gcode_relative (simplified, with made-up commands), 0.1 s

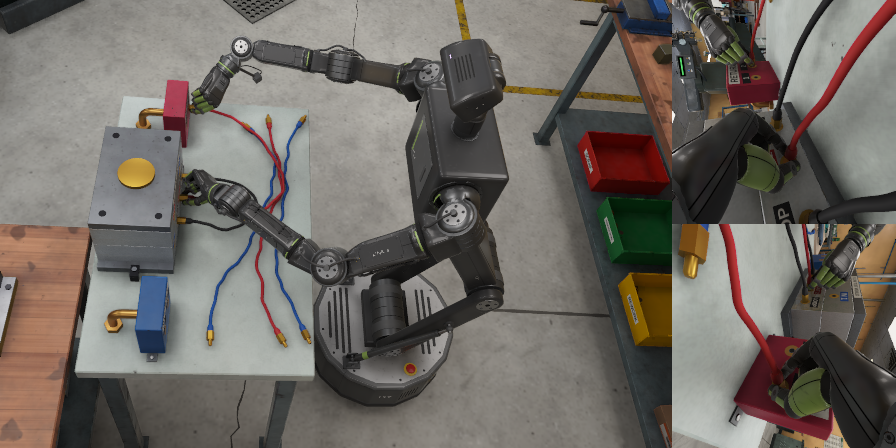R 681 -357 65, 74 1 -67, 0 100 1, 2, tips 20 35 123, 16 59 124, 7 45 63, -11 43 55, -22 42 50. L 684 -38 59, 74 -1 -67, 1 100 1, 2, tips 21 -35 123, 16 -59 124, 6 -45 63, -10 -43 56, -22 -42 51. Base. Camera 550 1049 1620, -15 -54 -83, -99 5 14

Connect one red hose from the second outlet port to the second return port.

T1 G91 G1 X0.0 Y0.0 Z0.0 A0.0 B0.0 C0.0 S0.0
T2 G91 G1 X0.0 Y0.0 Z0.0 A0.0 B0.0 C0.0 S0.0
M100 (base) -0.5 0.0 0.0
